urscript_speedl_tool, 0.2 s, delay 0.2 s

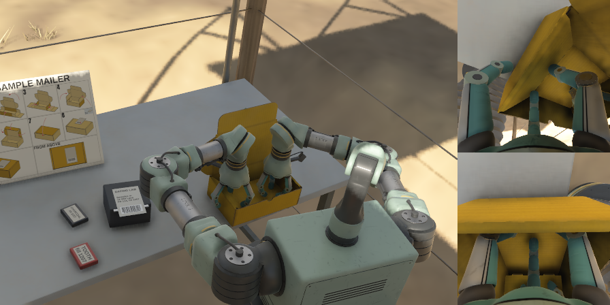R 293 1273 1439, -1 100 1, -1 1 -100, 32, tips 0 -24 147, 20 12 146, -21 12 146. L 159 1240 1353, 4 99 11, -8 -11 99, 65, tips 0 36 147, 40 -23 147, -34 -18 147. Base. Camera 1291, 8 62 78, 99 -12 0

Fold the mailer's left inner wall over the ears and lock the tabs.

speedl(in_tool([0.000, 0.000, 0.000, 0.00, 0.00, 0.00]), a=5) # right
rq_move(185) # right
set_thumb([0.000, 0.000, 0.000]) # right
set_index([0.000, 0.000, 0.000]) # right
set_middle([0.000, 0.006, 0.001]) # right
speedl(in_tool([0.022, -0.016, 0.009, 0.05, 0.09, 0.03]), a=5) # left
rq_move(165) # left
set_thumb([0.000, -0.018, 0.002]) # left
set_index([0.000, 0.000, 0.000]) # left
set_middle([0.002, 0.001, -0.003]) # left
set_base([0.000, 0.000, 0.00])
